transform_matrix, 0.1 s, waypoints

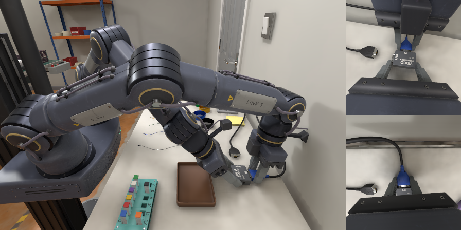R 628 -238 17, -12 1 -99, -8 -100 0, 33. L 564 -229 18, 68 -4 -74, -7 -100 0, 64. Base. Camera 373 -613 426, 5 88 -47, 100 -7 -3
right matrix: 0.990 -0.075 -0.120 0.628 -0.075 -0.997 0.010 -0.238 -0.120 -0.001 -0.993 0.017; gripper: 0.033
left matrix: 0.735 -0.066 0.675 0.564 -0.050 -0.998 -0.043 -0.229 0.676 -0.002 -0.736 0.018; gripper: 0.064
base: 0.000 0.000 0.000

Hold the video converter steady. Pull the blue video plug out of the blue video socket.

right matrix: 0.992 -0.066 -0.106 0.632 -0.066 -0.998 0.009 -0.238 -0.107 -0.002 -0.994 0.018; gripper: 0.000
left matrix: 0.743 -0.068 0.666 0.559 -0.048 -0.998 -0.049 -0.229 0.668 0.004 -0.744 0.018; gripper: 0.082
